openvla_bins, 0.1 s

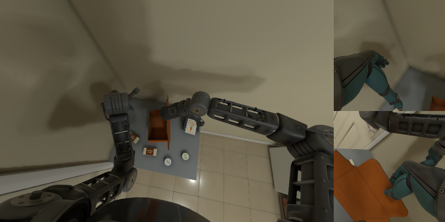R 1 23 600, -13 5 99, -96 25 -14, 0, tips 16 40 124, 20 53 126, 4 51 125, -12 48 122. L -225 -45 589, 7 28 96, 77 60 -23, 96, tips 15 12 123, 21 -106 124, 4 -106 125, -13 -107 122. Base. Head 10 69. Camera 911, 0 -36 -93

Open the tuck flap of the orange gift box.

124 125 129 128 121 111 0 127 128 128 128 128 128 128 128 128 128 128 128 128 128 128 128 128 128 255 128 128 128 128 128 128 128 128 128 128 128 128 128 128 128 128 128
